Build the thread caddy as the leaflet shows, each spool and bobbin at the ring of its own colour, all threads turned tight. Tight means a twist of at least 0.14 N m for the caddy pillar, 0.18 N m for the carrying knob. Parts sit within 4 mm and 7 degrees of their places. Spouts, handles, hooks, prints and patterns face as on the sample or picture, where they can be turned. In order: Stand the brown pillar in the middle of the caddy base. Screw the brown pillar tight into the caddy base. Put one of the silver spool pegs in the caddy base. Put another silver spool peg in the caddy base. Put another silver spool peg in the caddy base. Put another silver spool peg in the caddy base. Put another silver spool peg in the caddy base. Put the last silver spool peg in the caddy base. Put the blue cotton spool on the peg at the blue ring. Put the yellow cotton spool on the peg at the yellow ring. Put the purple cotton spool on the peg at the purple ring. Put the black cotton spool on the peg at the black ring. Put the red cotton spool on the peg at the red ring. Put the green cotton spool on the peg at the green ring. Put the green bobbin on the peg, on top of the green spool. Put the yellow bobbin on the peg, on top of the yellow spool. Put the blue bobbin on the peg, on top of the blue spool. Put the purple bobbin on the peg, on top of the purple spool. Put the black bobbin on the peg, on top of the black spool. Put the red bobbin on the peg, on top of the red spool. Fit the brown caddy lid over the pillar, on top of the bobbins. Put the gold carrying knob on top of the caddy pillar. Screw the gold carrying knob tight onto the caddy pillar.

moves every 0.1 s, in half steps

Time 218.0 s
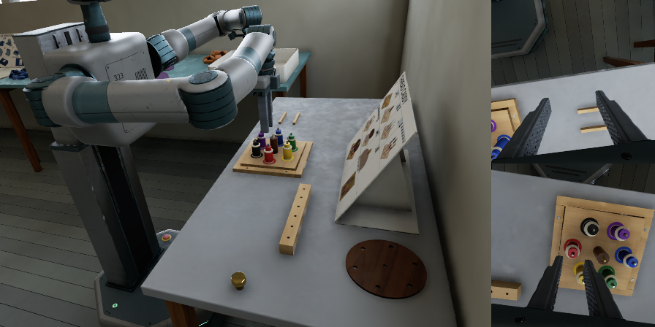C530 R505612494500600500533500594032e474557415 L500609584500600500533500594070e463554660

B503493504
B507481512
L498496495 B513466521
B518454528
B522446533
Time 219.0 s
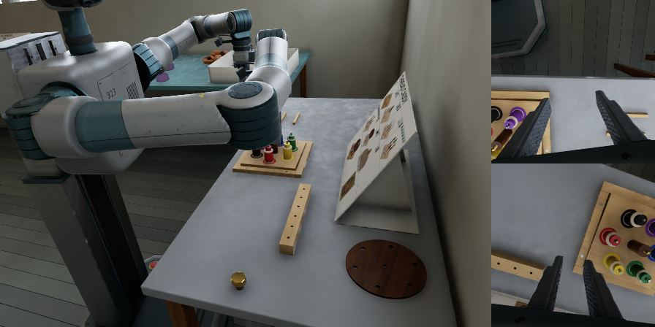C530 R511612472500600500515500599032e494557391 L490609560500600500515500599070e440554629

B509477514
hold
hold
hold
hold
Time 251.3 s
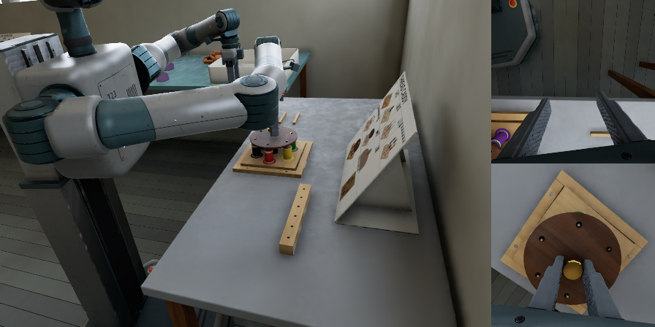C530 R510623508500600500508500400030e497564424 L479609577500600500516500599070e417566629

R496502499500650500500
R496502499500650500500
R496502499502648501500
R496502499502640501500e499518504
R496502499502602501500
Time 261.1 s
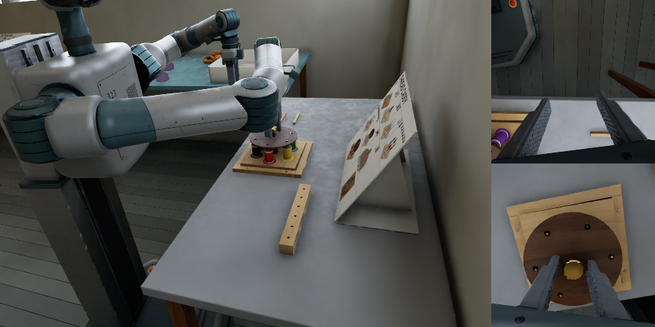C530 R510623508500600500446500416042e496565425 L479609577500600500516500599070e417566629

R499498497500360500500
R499498497500360500500
R497496497500360500500
R496496499500360500500
R496496499500360500500
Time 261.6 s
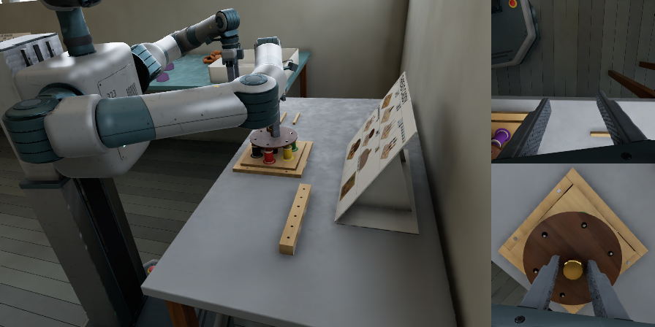C530 R510623508500600500540500408042e497563424 L479609577500600500516500599070e417566629

R498498499500360500500e499502504
R498498499502360501500
R499498497502360501500
R499498497500362500500
R499498497501362498500
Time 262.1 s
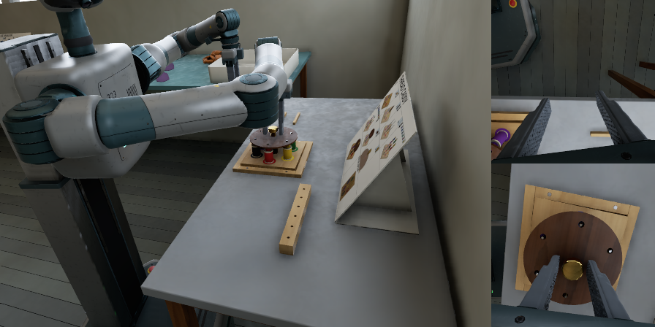C530 R510623508500600500598500481042e497563424 L479609577500600500516500599070e417567629

R496498499500360500500
R496498499500360500500
R497498497500360500500
R499496497500360500500
R499496497500360500500
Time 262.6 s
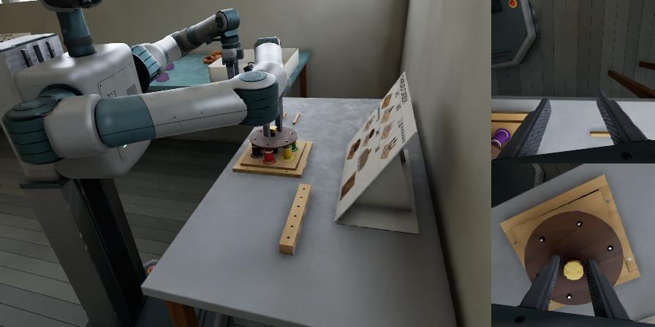C530 R510623508500600500571500570042e497562424 L479609577500600500516500599070e417567629

R498496499500360500500
R498498499500360500500
R498498499500360500500
R498498499500360500500
R498498499500360500500
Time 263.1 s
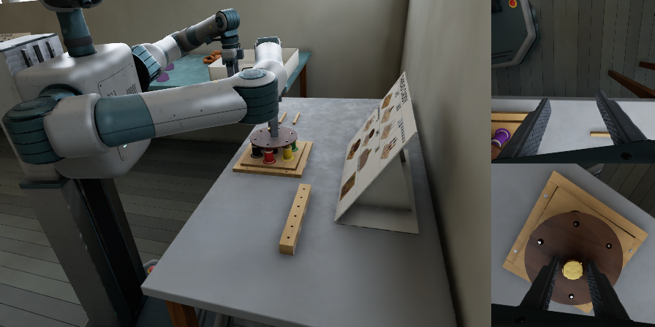C530 R510623508500600500482500598042e497561424 L479609577500600500516500599070e417567629

R497498497500360500500
R497498497500362500500e501506503
R497496497500368500500
R498498499500404500500
R498498499
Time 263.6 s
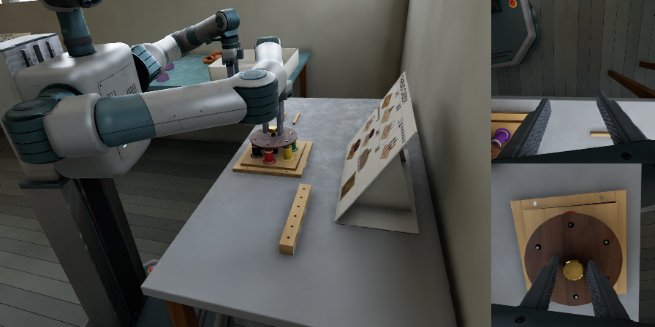C530 R510623508500600500414500550042e497561424 L479609577500600500516500599070e417567629

R498498499
R499498497501494498500
hold
R499498497500500500484
R496498499500500500500
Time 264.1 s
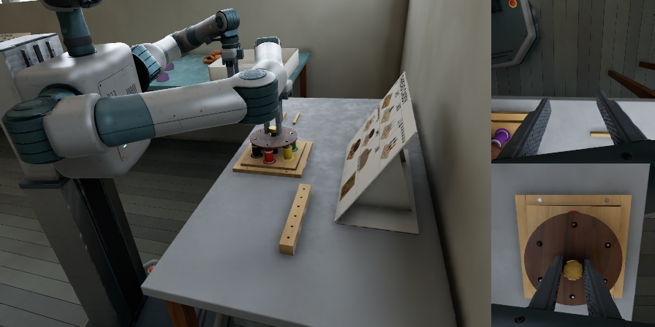C530 R510623508500600500411500546030e497561424 L479609577500600500516500599070e417567629

hold
hold
R498498499502508501494
R498498499502544501500
R498498499500586500500
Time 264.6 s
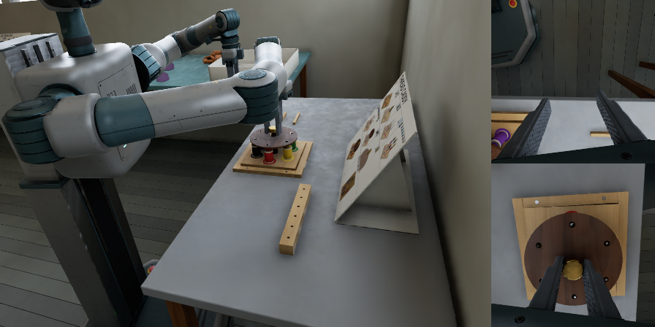C530 R510623508500600500417500556030e497561424 L479609577500600500516500599070e417567629

R498500499500618500500
R498500499500632500500
R498502499502638501500
R498502499502640501500
R499502497502640501500e500512500
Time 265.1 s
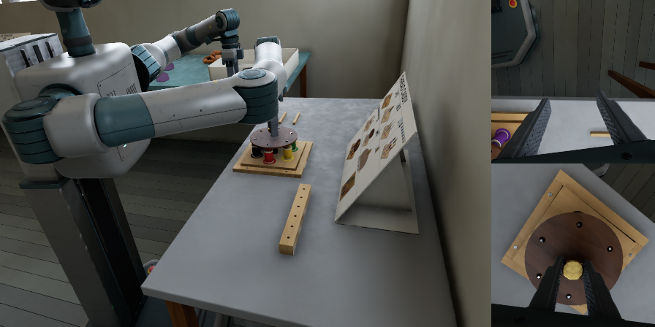C530 R510623508500600500494500600030e497561424 L479609577500600500516500599070e417567629

R498502499500640500500
R498502499500640500500
R498502499501640498500
R498502499501640498500
R499502497501638498500e499512502
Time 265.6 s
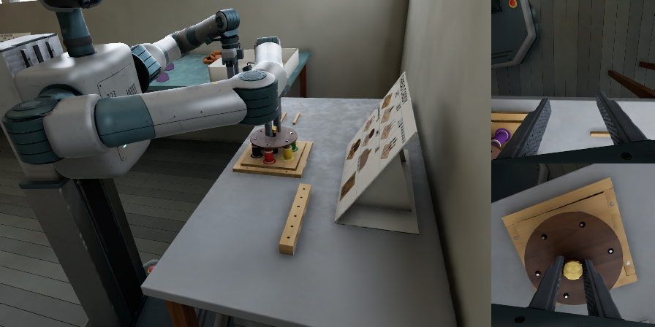C530 R510623508500600500579500561030e497561424 L479609577500600500516500599070e417567629

R499502497500640500500
R499502497501640498500
R499502497501640498500
R499502497501640498500
R499502497500640500500
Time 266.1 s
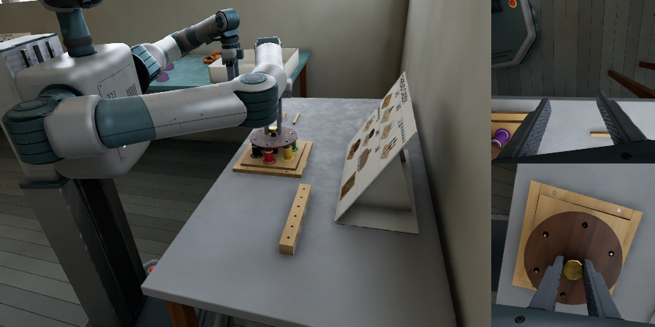C530 R510623508500600500598500479030e497563424 L479609577500600500516500599070e417567629

R499502497500640500500
R498502499500640500500
R498502499501640498500e499514504
R498502499500640500500
R499502497500640500500
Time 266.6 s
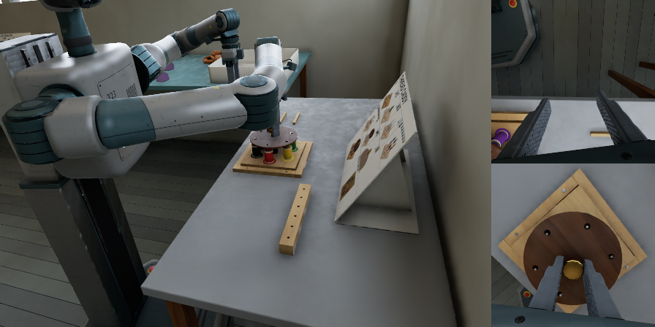C530 R510623508500600500529500404030e497564424 L479609577500600500516500599070e417567629

R499502497500640500500
R499502497500638500500
R499502497500638500500
R499502497500640500500
R498502499500640500500
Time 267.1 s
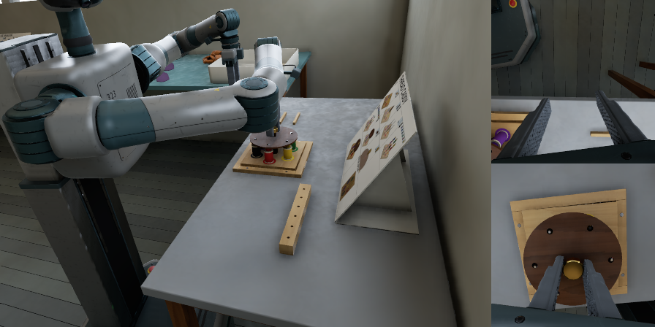C530 R510623508500600500437500422030e496565424 L479609577500600500516500599070e417567629

R498502499500634500500e497518508
R498502499500596500500
R498502499500554500500
hold
R499502497500506500500
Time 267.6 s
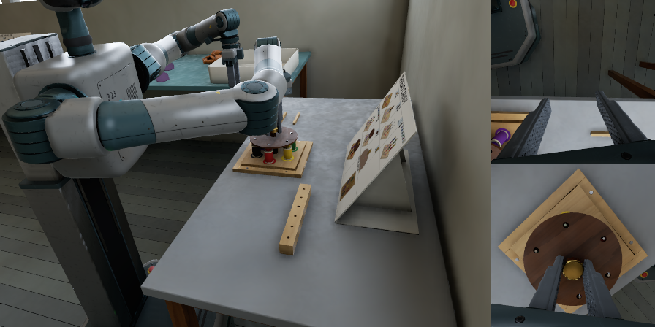C530 R510623508500600500407500464030e496567425 L479609577500600500516500599070e417567629

hold
hold
R499502497500500500512
hold
hold
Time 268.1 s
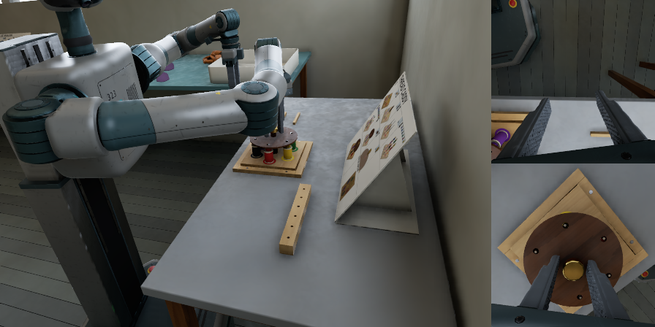C530 R510624508500600500407500464042e496568425 L479609577500600500516500599070e417567629

hold
R496496499500476500500
R496496499500434500500
R496498499500396500500
R496498499500372500500
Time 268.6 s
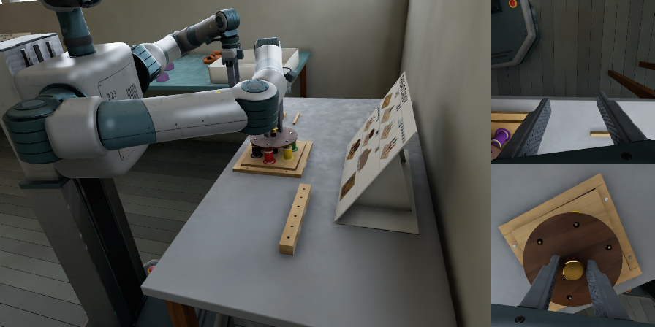C530 R510624508500600500425500434042e496567424 L479609577500600500516500599070e417567629

R498498499500364500500
R499496497500362500500
R499498497500360500500
R499498497500360500500
R497498497500360500500
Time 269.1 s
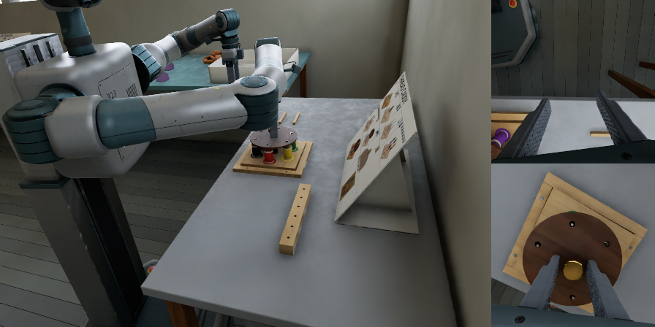C530 R510624508500600499512500401042e496564424 L479609577500600500516500599070e417567629

R498496499502360501500
R496496499502360501500
R498498499502362501500
R498498499501362498500
R499498497501362498500e499502502
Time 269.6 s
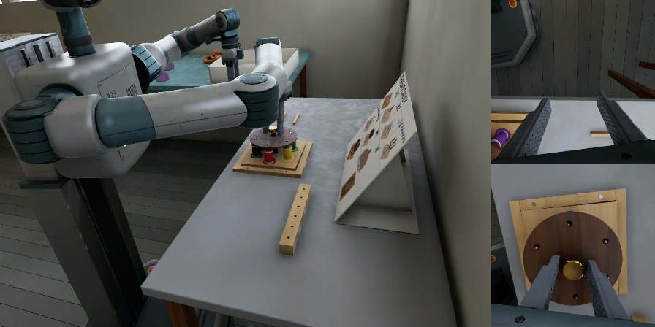C530 R510624508500600500584500445042e497563424 L479609577500600500516500599070e417567629

R497498497500360500500
R497498497500360500500
R496498499500360500500
R498498499500360500500
R498498499500360500500
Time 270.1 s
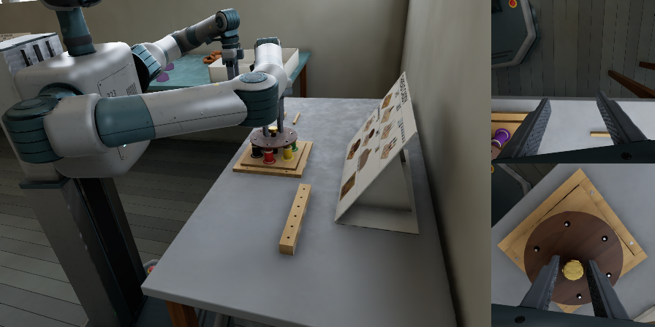C530 R510624508500600500588500547042e497562424 L479609577500600500516500599070e417566629

R498496499500360500500
R498496499500360500500
R499496497500360500500
R499498497500362500500
R499498497500362500500
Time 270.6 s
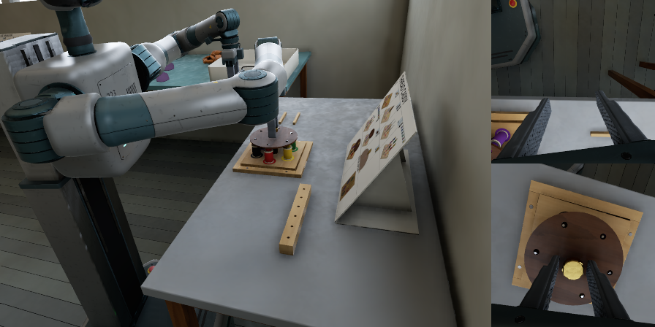C530 R510623508500600500521500598042e497561424 L479609577500600500516500599070e417566629

R498498499500362500500e499504504
R496496499500360500500
R496496499500360500500
R496496499500360500500
R499498497500384500500
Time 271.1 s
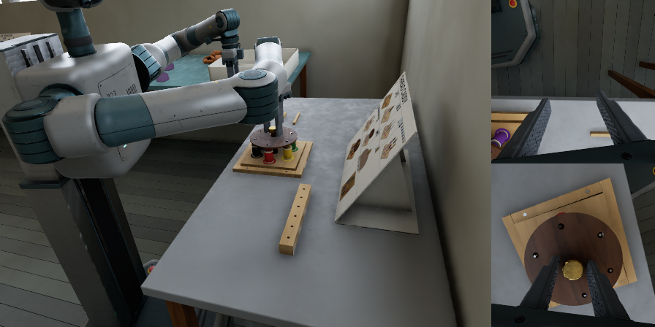C530 R510623508500600500425500566042e497561424 L479609577500600500516500599070e417567629

R499498497500424500500
hold
hold
hold
hold
R496498499501500498484
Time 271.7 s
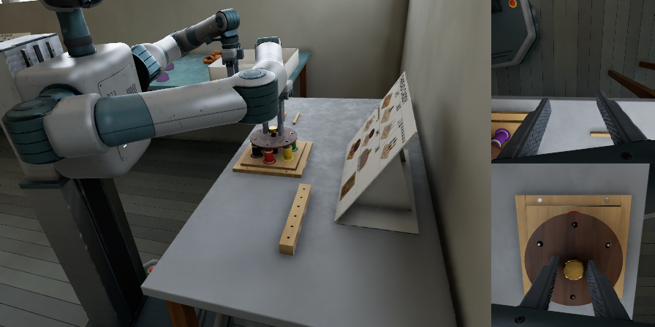C530 R510623508500600500411500546042e497561424 L479609577500600500516500599070e417567629

hold
hold
hold
hold
hold
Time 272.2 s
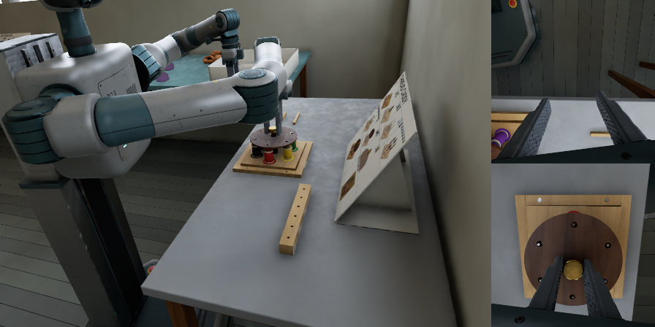C530 R510623508500600500411500546030e497560424 L479609577500600500516500599070e417567629

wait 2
R499498497500524500495
R499500497500566500500
R499500497502604501500
R499502497500628500500
R498502499500636500500e497512503
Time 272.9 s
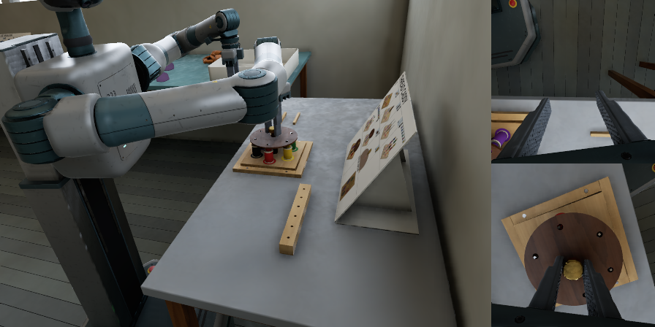C530 R510623508500600500433500574030e497560424 L479609577500600500516500599070e417567629

R498502499500638500500
R499504497502640501500
R499504497502640501500
R499504497502640501500
R499504497500640500500
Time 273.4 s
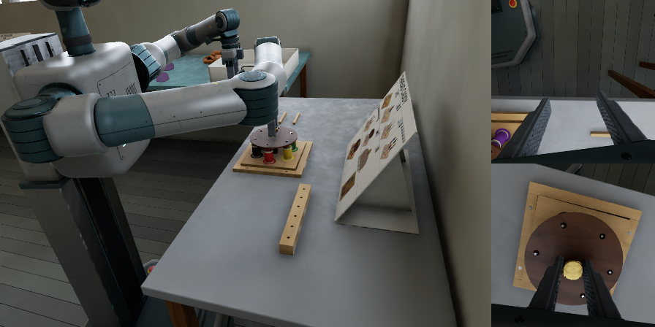C530 R510623508500600500532500595030e497562424 L479609577500600500516500599070e417566629

R499504497500640500500
R499504497500640500500
R499504497500640500500
R499504497500640500500
R499504497500640500500e499516504
